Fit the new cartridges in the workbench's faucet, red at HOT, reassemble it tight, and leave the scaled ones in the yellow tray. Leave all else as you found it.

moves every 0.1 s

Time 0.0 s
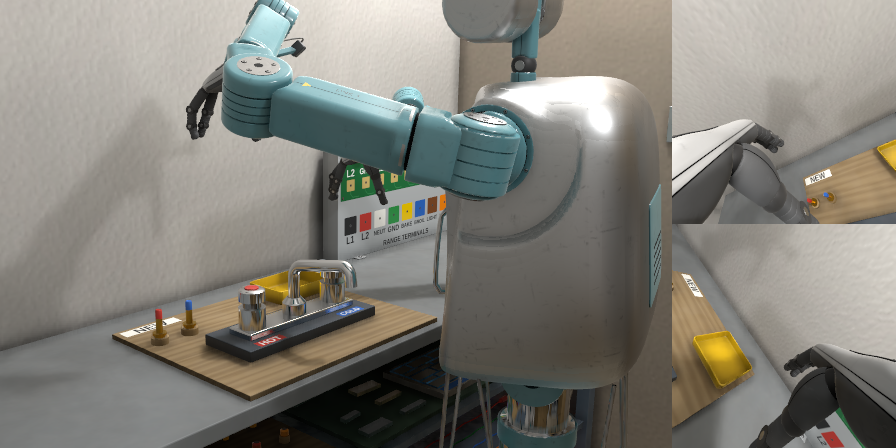C513 R513583679500600500410500544096t515488623i521606624m504606625e592579676 L453541607500600500590500456096t515512623i521394624m504394625e473518527

hold
B500503494
B501510480
B501519463
B502526449
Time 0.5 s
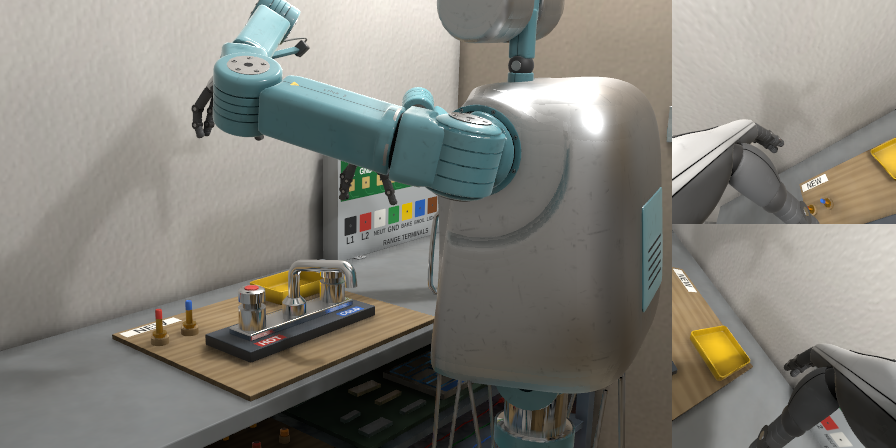C513 R520584679500600500414500551096t515488623i521606624m504606625e597579672 L454541612500600500586500449096t515512623i521394624m504394625e470518530

B503530441
B503530441
B502526448
B502519461
B501510478
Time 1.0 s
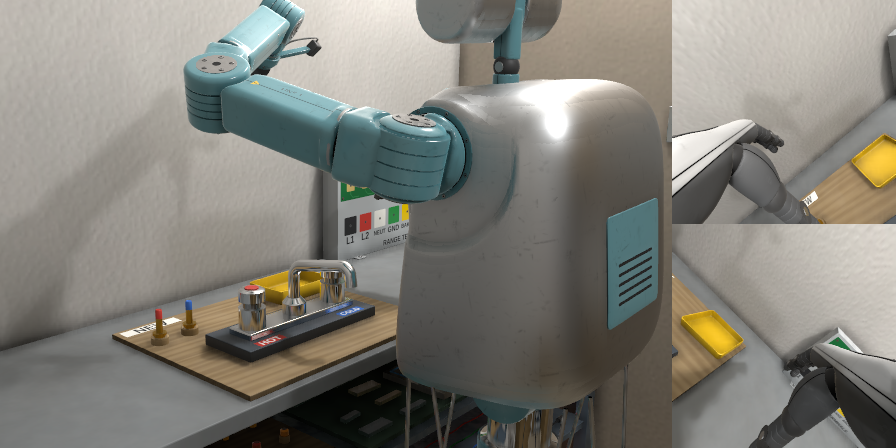C513 R537583677500600500425500566096t515488623i521606624m504606625e612579655 L460540624500600500575500434096t515512623i521394624m504394625e459518541

hold
hold
hold
hold
hold
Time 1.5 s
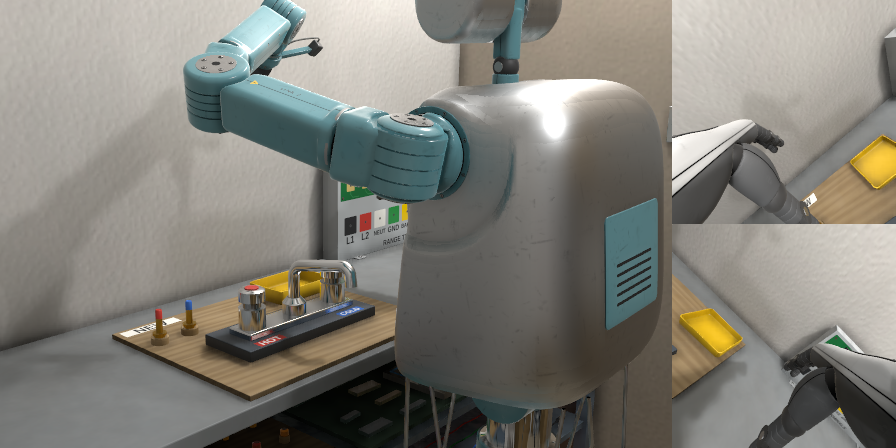C513 R537583677500600500425500567096t515488623i521606624m504606625e613579654 L460540624500600500575500434096t515512623i521394624m504394625e458518542

hold
hold
hold
Li501500500
Li502500500m501500500
Li502500500m502500500
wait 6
Ri501500500
Ri502500500m501500500
Rm502500500
Rm502500500
Ri501500500
hold
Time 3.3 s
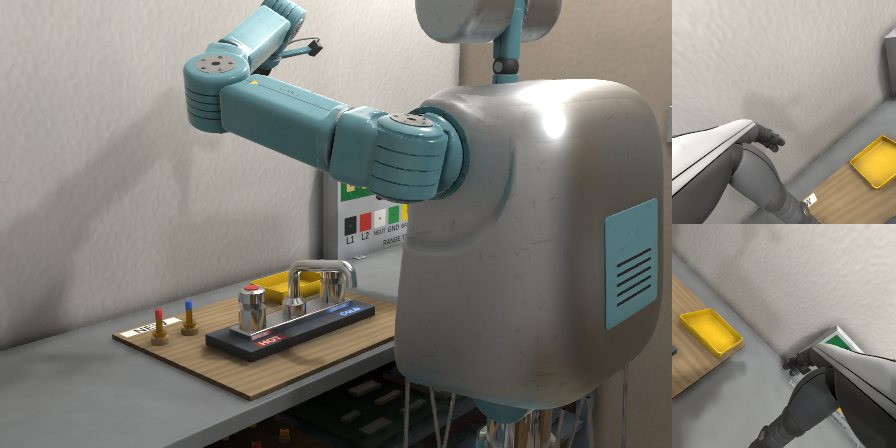C513 R537583677500600500425500567096t515488623i524605624m506606625e613579654 L460541624500600500575500434096t515512623i523394624m506394625e458518542

hold
hold
R493502489500497500500t500505501i500492501m500494500 L501509494500502500500t500495501i501509501m500506500
R484503477500494500500t500510501i500486501m500489500 L502518486500504500500t500490501i501514501m500511500
R475504465500489500500t500512501i500487500m500488500 L503529478500507500500t500488501i500513500m500512500
R469506457500484500500t500513500i500489500m500488500 L504535473500511500500t500487500i500511500m500512500
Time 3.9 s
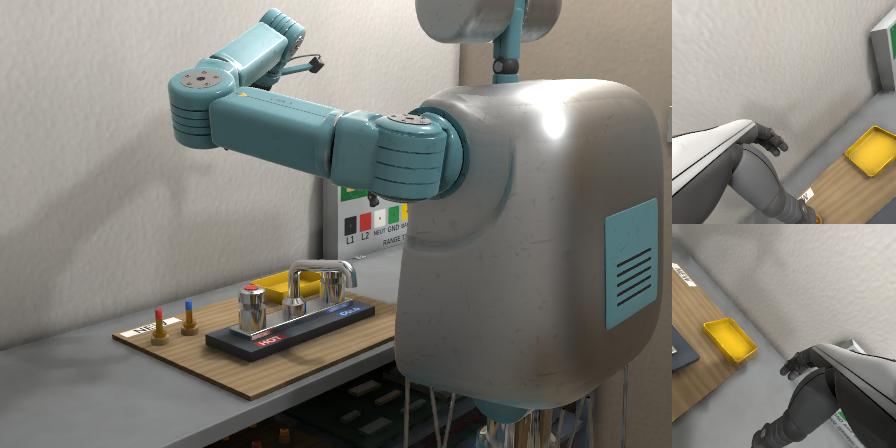C513 R529585666500600500418500557078t515499624i524591625m506594625e608581653 L461549618500600500569501428078t515501624i524410625m506406625e454523536

R467507453500481500500t500512500i500495500m500488500 L505540470500514500500t500488500i500505500m500512500
R467506452500480500500t500505500i500495500m500495500 L505540469500517499500t500495500i500505500m500505500
R467506452499480500500t500504500m500495500 L505541469499519499500t500496500m500504500e488525459
R467506453499480500500t500508500i500496500 L504541469499519500500t500492500i500504500m500503500e491523456
R467507453499480501500t500501500i500499500m500498500 L505541470500520500500t500499500i500501500m500502500
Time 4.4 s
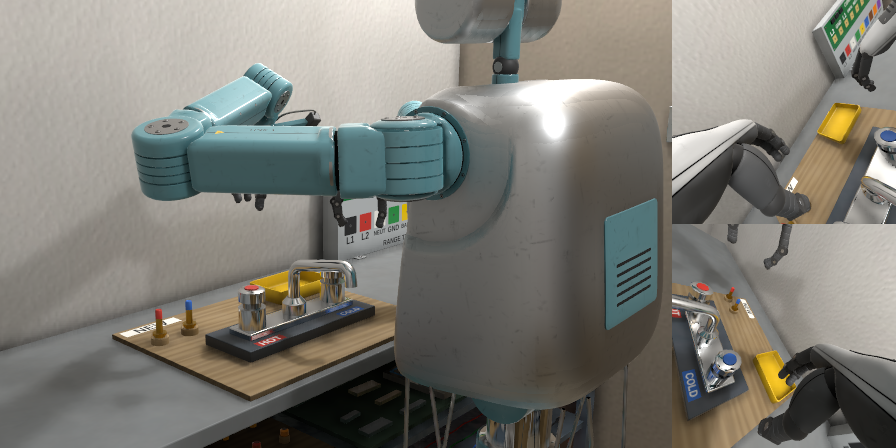C513 R511588641501600500403500524058t515511624i524584625m506584625e592585650 L463571601499600500543500410058t515489624i524417625m506416625e446538515

R468508454500480501500t500505500i500497500m500497500 L505540470500520499500t500495500i500503500m500503500
R473510460500481500500t500498500i500501500m501500500 L505540470500519499500t500502500i500499500m501500500
R479512470500483500500i500501500 L504540472500518499500i500499500
R487512482499487500500m500501500 L504535479500515500500m500499500
R494511491499491501500 L503527486500512500500
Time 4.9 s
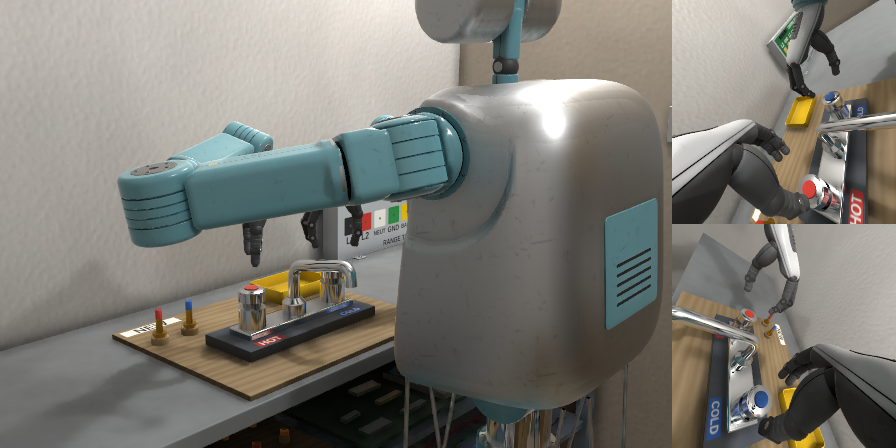C513 R500594625500600500400500495059t515510624i524584625m507584625e580586645 L466591588500600501512501401059t515490624i524416625m506416625e447548495

R498507497 L501519493499509500500
R500504500500499500500 L500512497499505500500
R500502501 L500506499500502500500
L500504500500501500500
hold
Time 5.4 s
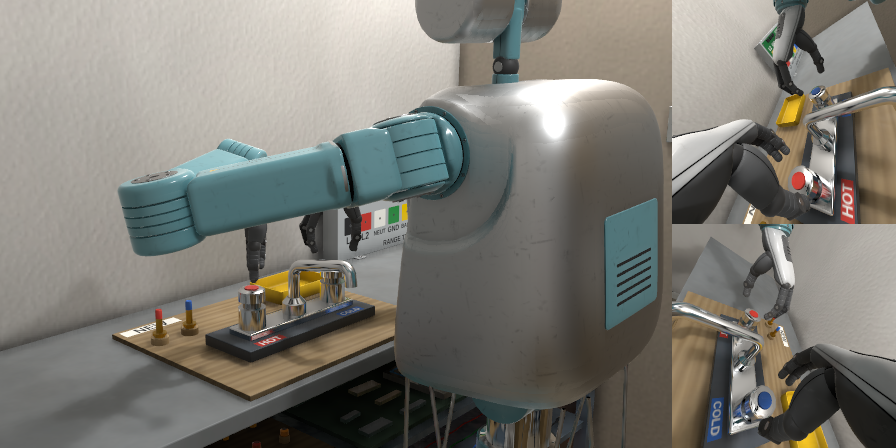C513 R500596625500600500400500492059t515510624i524584625m506584625e581587645 L466596586500600500505500400059t515490624i524416625m506416625e447550492

hold
hold
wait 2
R500508499t500502500i500499500m500499500 L499508500t500498500i500501500m500501500
R500516498t500510499i500495500m500495499 L498515500t500490499i500505500m500505499
R500521498t500503500i500499500m500499500 L498521499t500497500i500501500m500501500
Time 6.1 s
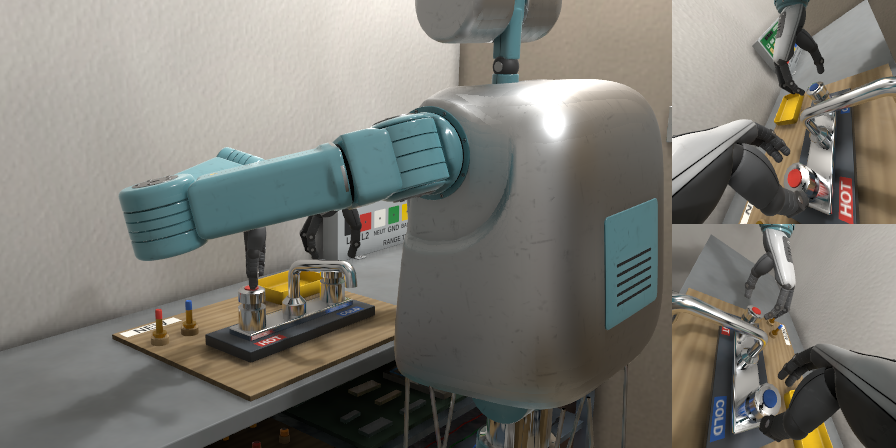C513 R500599625500600500400500493054t515513624i524582625m506582625e582589644 L465599586500600500505500400054t515487624i524418625m506418625e448552492

R500521498t500510499i500494500m500494499 L498521499t500490499i500506500m500506499
R500517498t500501500i500498500m500498500 L498518500t500499500i500502500m500502500e501504499
R500512498t500505500i500493500m500493500 L498512500t500495500i500507500m500507500
R500506499t500498501i500489500m500489501 L499506500t500502501i500511500m500499501
R499502500t501514498i499493499m500494499 Lt501484497i499508499m500507499
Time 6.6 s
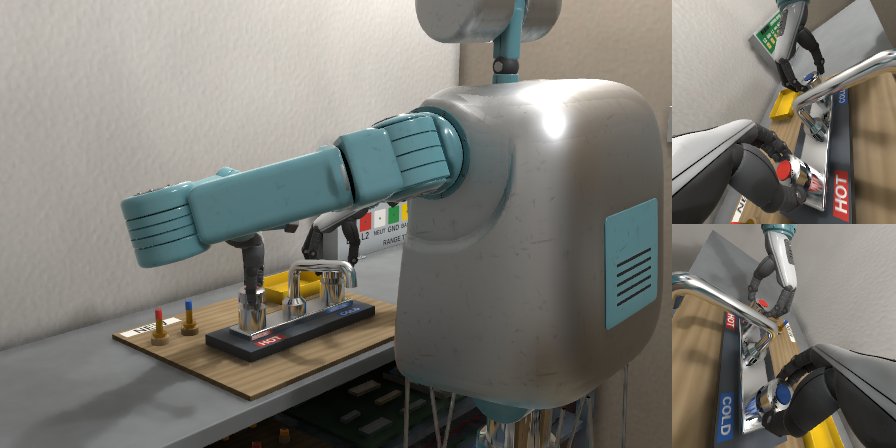C513 R499606624500600500400500492042t515518624i524575626m506575626e585591642 L464607586500600500505500400043t515481624i524425626m506423625e448554491

R500501500t503531491i499488497m500489496 Lt503467490i498513497m500514496
Rt505545482i498483495m499484493 Lt504457482i498519494m500520493
Rt505542483i498482495 Lt504460483i498520494
Rt505543482i497478494m499479492 Lt504458483i497523494m499522493
L500496501
Ri498477494 L500491501
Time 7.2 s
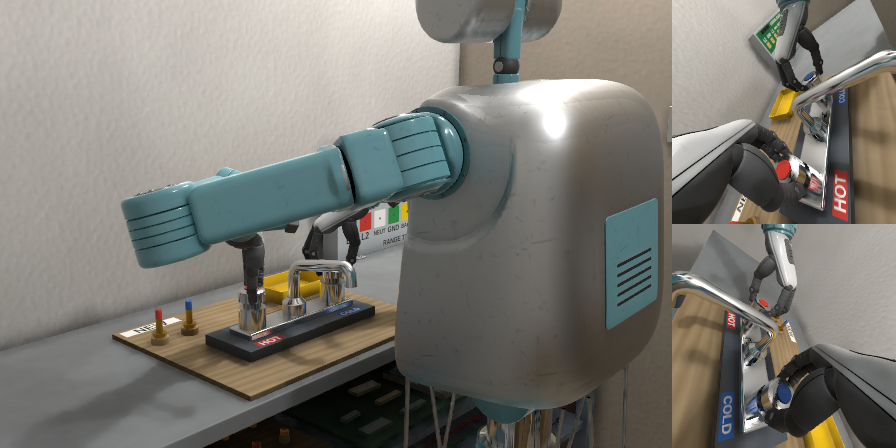C513 R500607624500600500400500492038t514522624i523574625m505575625e586591642 L465607586500600500505500400037t516477624i524426625m506425625e448554491

L500482500t503460483m500521493
Rt506541483i498478494m501480493 L500475498t503462484i498521494m501519493
R499496500 L500478488t502464486i498520495m501518494
R499491500t506539485i497480495m500481494 L500483475t502465487i498519495
R499482499 L502488461t502466487m499517494
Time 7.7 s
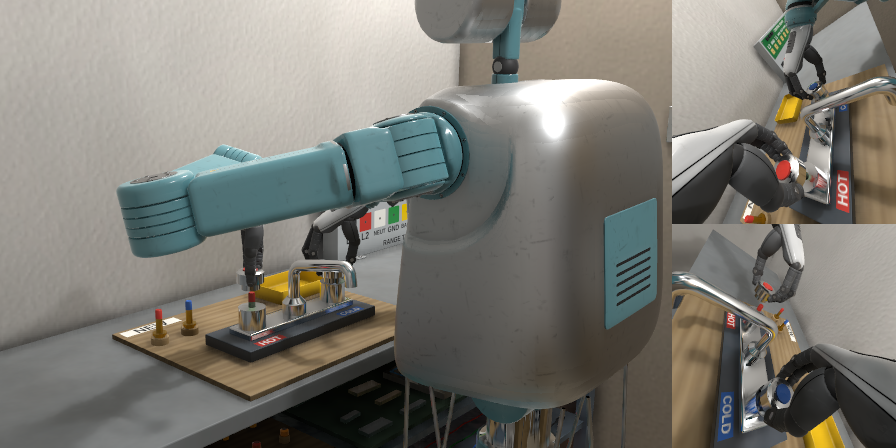C513 R500606624501600500400501492038t515522624i525574625m507575625e585591642 L465597583500600500505500400037t515477624i524426625m506424625e448549486

R502474499t505538485m499482494 L503494452t503467488i498518495
R512477500t504537486i498481495 L503502449
R524482502 L502510451
R538488503 L503522457499501499500
R548495503 L502534466
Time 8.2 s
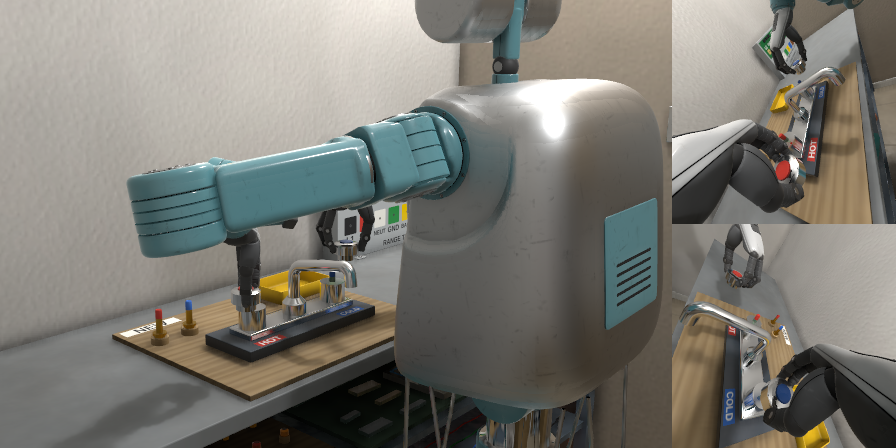C513 R509595624500600500400500493038t515522624i524574625m506574625e589588646 L465600556500600500504500400037t515477624i525427625m506424625e459543461

R552502503 L501544480
R550510503e556502499 L500548491
R543523503e559503492 L501543498
R534535502500501499500 L500533500
R521544501 L500522500
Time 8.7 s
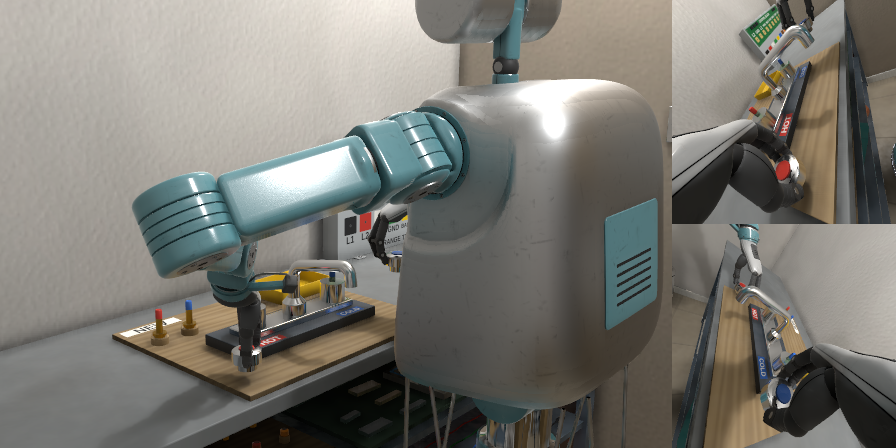C513 R532604625500600500400500493038t515522624i524574625m506574625e618589644 L466621551501600500504500400037t515477624i525427625m506425625e460548459

R509547500 L500513500
R503543500 L500506500
R501533500
R500522500 Lt504466488
R500513500
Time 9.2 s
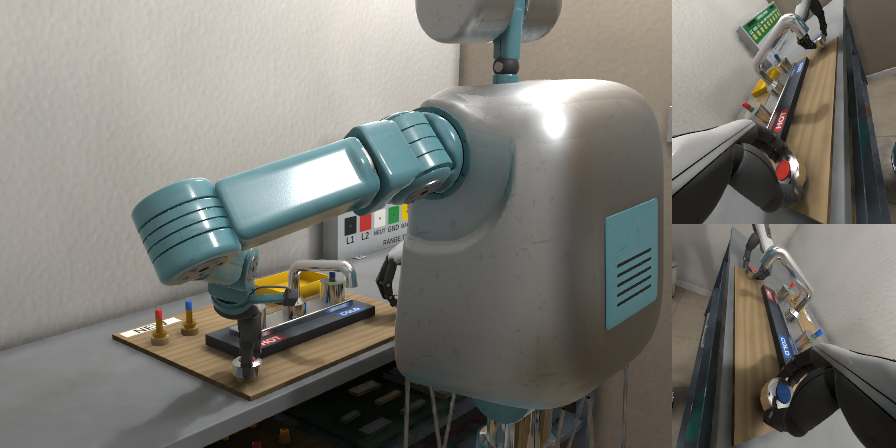C513 R535623625500600500400500494038t515522624i524574625m506574625e628591636 L466625551500600500504500400037t515478624i524427625m505425625e460549460

R500506500
R500502500
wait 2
Rt502519495i499490498m500491497 Lt502482496i498509499m500509498
Rt500501500i500499500m500499500 Lt500499500i500501500m500501500
Rt500499500i500501500m500501500 Lt500501500i500499500m500499500
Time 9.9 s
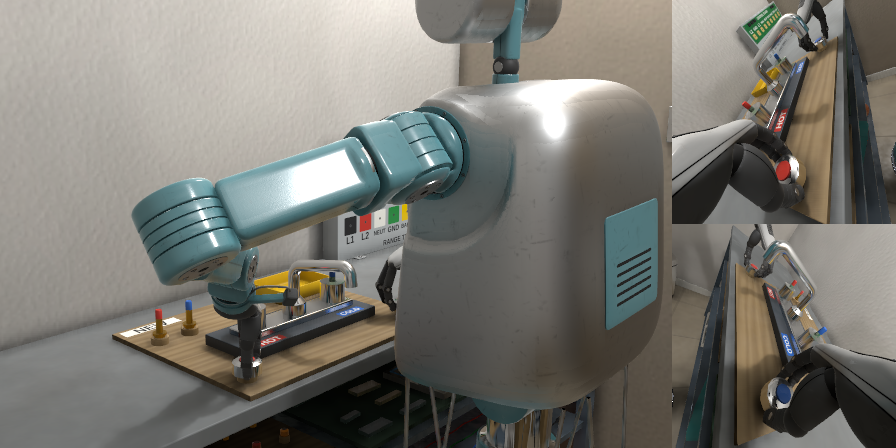C513 R535625625500600500400500494040t515520624i524575625m506575625e629592636 L466625551500600500504500400039t515479624i524426625m505424625e460549460

Rt500499500i500502500m500501500 Lt500501500i500499500m500498500
Rt500499500i500502500m500502500 Lt500501500i500498500m500498500
Rt500498500i500502500m500502500 Lt500501500i500497500m500498500
Rt500490500i500508500m500509500 Lt500510500i500491500m500492500
Rt500492500 Lt500509500i500493500
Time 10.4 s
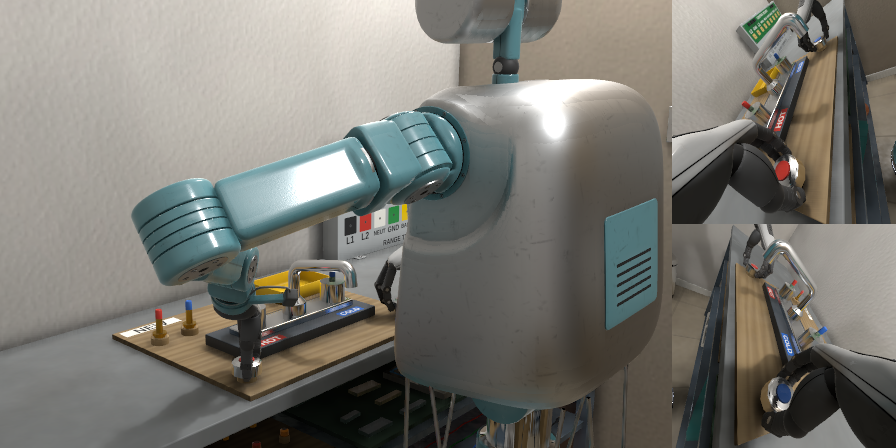C513 R535625625500600500400500494046t515517624i524578625m506578625e629592636 L466625551500600500504499400045t515482624i524423625m506421625e460549460

Rt500495500i500504500m501504500 Lt500506500i499497500m501496500
Ri500499500m501499500 Lm501501500
hold
L500499500m500502500
R500498500t500501500 L500498500
R500496500 L499497500
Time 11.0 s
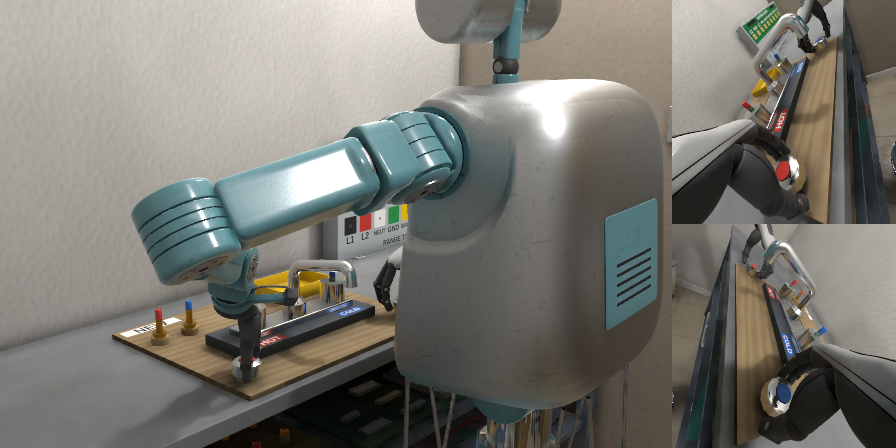C513 R535625625500600500400500494057t515510624i524582625m507583625e629592636 L466625551500600500504500400057t515489624i524418626m506417625e460549460

R500491500t500501500 L500491500
R500482500t500499500 L500482500
R499472500t500499500 L500472501
R497464500 L500464503
R490461500 L499460510i500499500
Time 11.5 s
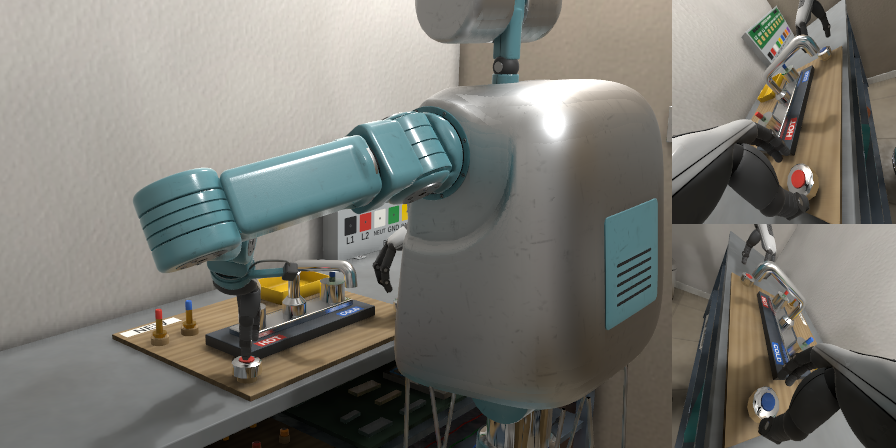C513 R534613625500600500400500494057t515510624i524582625m507583625e625590640 L466613551500600500504500400057t515489624i524418626m506417625e461545458

R480460499 L499460519500501500500
R469467498 L498467531e483502524
R459479498 L498479542e477508539
R453490498 L497490548e476510547
R450497497 L497497549e480513550
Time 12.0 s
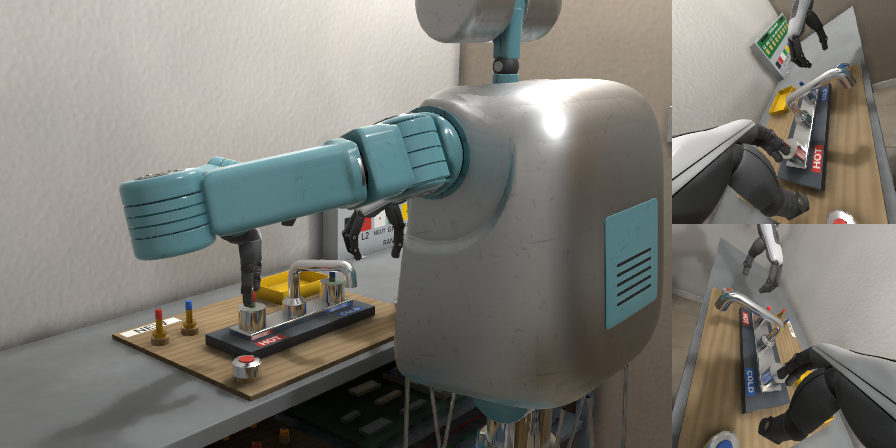C513 R520599625501600500400501494057t515510624i524582625m507583625e598590645 L465599566500600499503499400057t515489624i524417626m506417625e452547473

R455500497 L498500544e486512545
R465501498 L499501536e491509536
R476502499 L499501525
R485503499 L500503515
R492503499 L500503508
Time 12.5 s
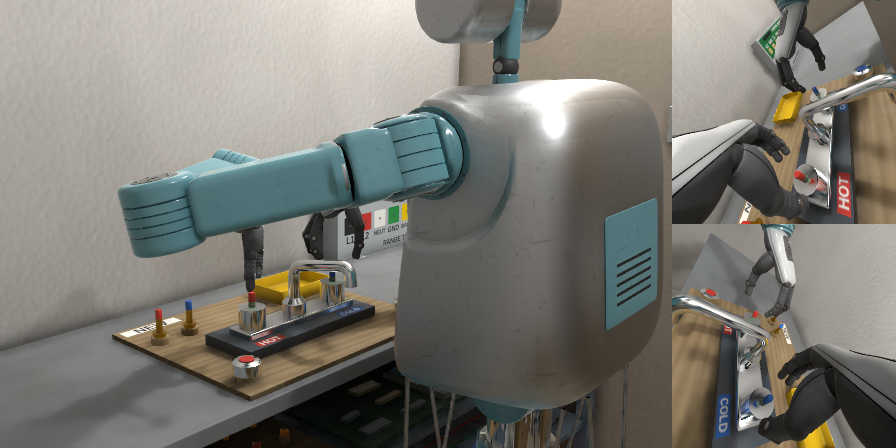C513 R500600624501600500400501493057t515510624i524582625m507583625e582590643 L465600585500600499503499400057t515489624i524417626m506417625e448551491

R497503500 L500503503
R499502500 L500502500
hold
R500501500 L500501500
hold
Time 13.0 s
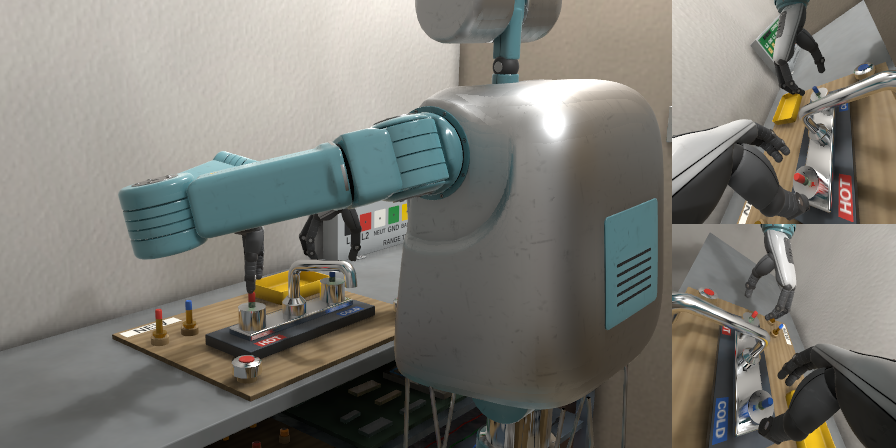C513 R499600624500600500400500493057t515510624i524582625m507583625e582590642 L465601586500600500503500400057t515489624i524417626m506417625e448552491

hold
hold
R500509500t500501500m500499500 L500509500t501498500i500501500m500501500
R501519500 L500519500t501493500i500503500m500503500
R501527500 L500527500t500498500i500501500m500501500
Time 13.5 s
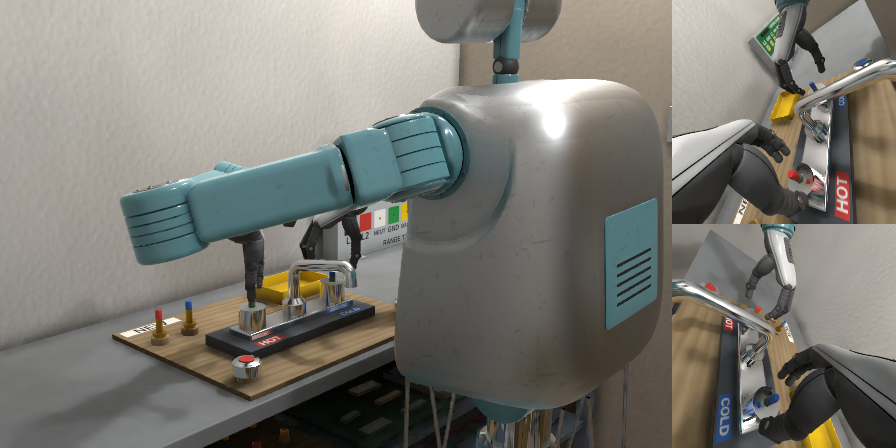C513 R500606624500600500400500494057t515511624i524582625m507582625e584591642 L465606586500600500503500400052t515486625i524419626m506419625e448553491

R500529500t500503500i500497500m500498500 L499529500t500499500i500502500m500502500
R500524500t500508500i500491500m500492500 L500524500t500495500i500507500m500507500
R500515500t500512500i500488500m500488500 L500516500t500489500i500512500m500512500
R500507500t500511500i500490500m500489500 L500507500t500497500i500505500m500504500
Rt500501500i499500500m500501500 L500503499t500497499i500500499m500500499
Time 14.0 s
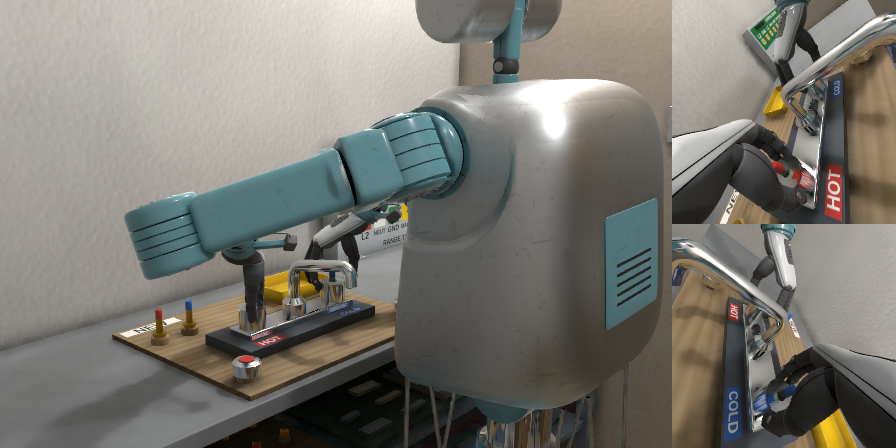C513 R499614624500600500400500493042t515517625i525575626m507575626e588594639 L464614586500600500503500400043t515483625i524425626m506424626e449558492

R501503500t501507499i499498499m500499499 Lt500490498i500501499m500503498
R501501500t501514497i498495498m500496497 L500500499t501485497i499505499m500506498
R501491500m500494498 L500490499
R500480500t501515497i499490499m500491498 L500479500t501486497i499508499m500509498
R500467500 L500467500i499509499m500510498
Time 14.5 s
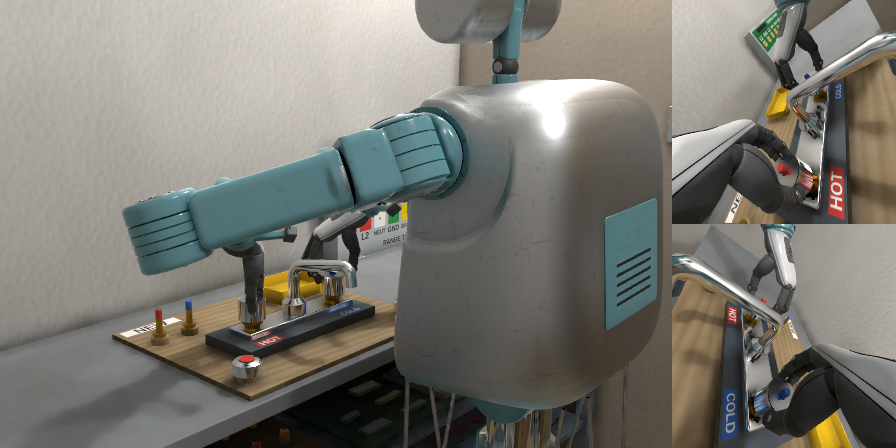C513 R500609624500600500400500494041t515519624i524576625m507576625e587593640 L465609586500600500503500400041t516480624i524424625m506424625e449556491

R502461501 L499462498
R510467506 L495467489
R520477512 L489477479e501481476
R532489520 L483489466
R540499525 L480499458
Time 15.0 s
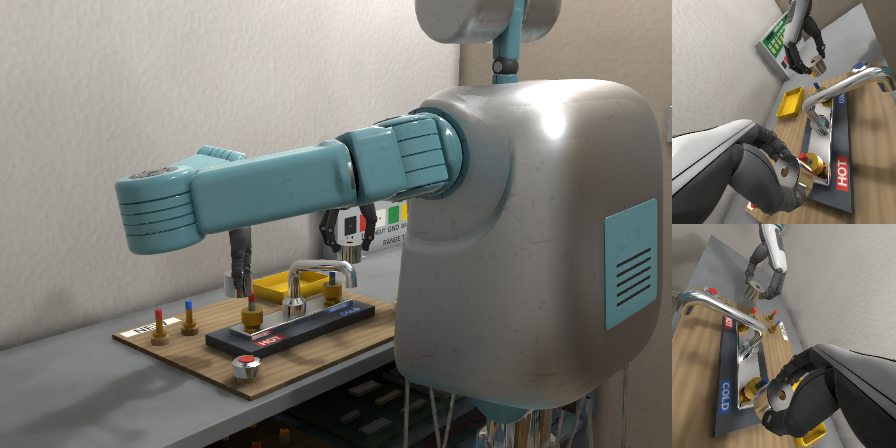C513 R508596629500600500400500494041t515519624i524575626m507575625e589588646 L460597578500600500503500400041t516481624i523426625m506425625e449548482

R539515524e551503503 L481514460
R532529519 L484529467500500500500
R520542512 L489542479
R510547507 L494548489
R503543503 L498543496
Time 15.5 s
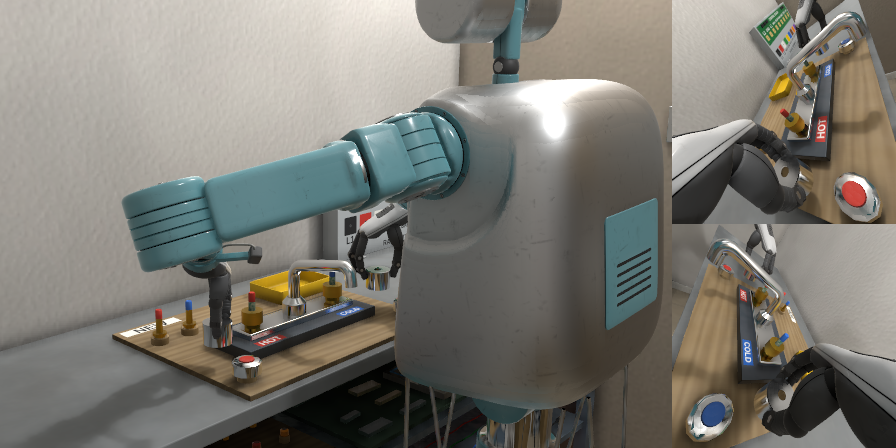C513 R522615637500600500400500493041t515519624i524575626m507575625e612591643 L453615563500600500503500400041t516481624i523426625m506425625e455549469

R501534501 L499534499
R500523499 L500522500
R500514499 L500514500
R500506500 Lt500484497i500506499m500508498
L500502500
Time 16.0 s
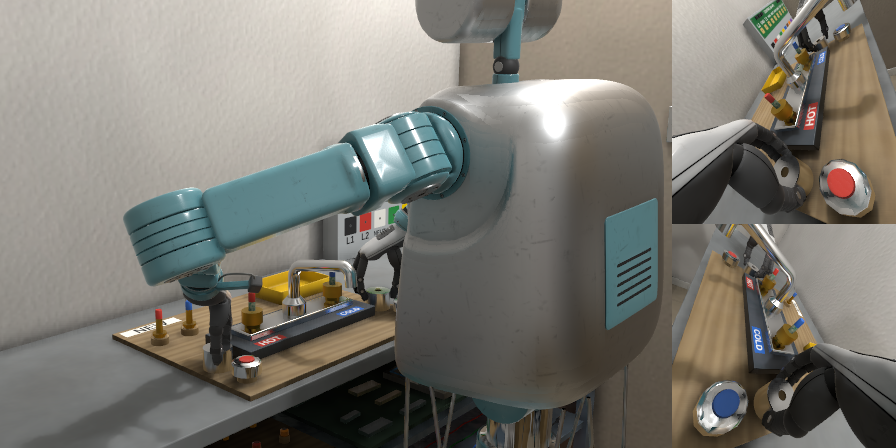C513 R522623637500600500400500493041t515519624i524575626m507575625e615593640 L452624563500600500503500400041t515481624i524426625m506425625e455553470

hold
hold
R500500500 L500500500
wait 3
L500500500
hold
hold
Lt502484497i499506499
Lt502485498m500507498
